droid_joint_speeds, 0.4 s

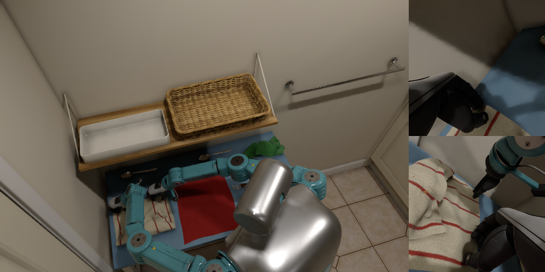R joints 82 -13 -93 39 69 -40 15, 604 147 15, 1 2 -100, 72 70 2, 28, tips 15 26 124, 21 70 125, 4 69 126. L joints 84 27 -92 57 43 -72 93, 679 311 14, 1 1 -100, -64 -77 -2, 15, tips 16 -34 123, 21 -63 125, 4 -64 125. Torso joints 247. Base. Camera -86 397 1386, 48 -39 -79, -67 -75 -3

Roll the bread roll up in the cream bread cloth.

[0.03, 0.08, -0.03, 0.17, -0.10, -0.01, 0.18, 0.61, 0.000, -0.003, 0.001, 0.000, 0.000, 0.000, -0.002, 0.002, -0.003, 0.02, 0.03, -0.01, 0.09, -0.03, -0.06, 0.04, 0.74, 0.000, 0.021, 0.005, 0.000, -0.011, 0.003, 0.000, -0.011, 0.002, 0.000, 0.000, 0.000, 0.000]
